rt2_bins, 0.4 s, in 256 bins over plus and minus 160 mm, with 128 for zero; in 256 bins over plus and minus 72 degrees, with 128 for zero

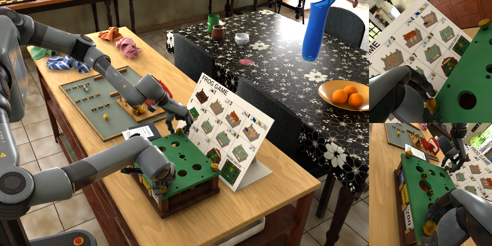R 493 -298 130, 0 -2 -100, 48 88 -1, 32, tips 17 23 123, 26 71 125, 6 71 125, -13 40 67. L 634 -10 130, 0 0 -100, -98 18 0, 32, tips 17 -22 124, 26 -71 124, 6 -71 124, -13 -40 66. Base. Camera 326 -1125 983, 23 78 -58, 96 -29 -1

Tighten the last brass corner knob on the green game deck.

0 129 128 129 129 128 182 170 128 128 128 128 128 128 128 128 128 128 128 128 129 127 128 128 128 200 170 128 128 128 128 128 128 128 128 128 128 128 129 128 128 128
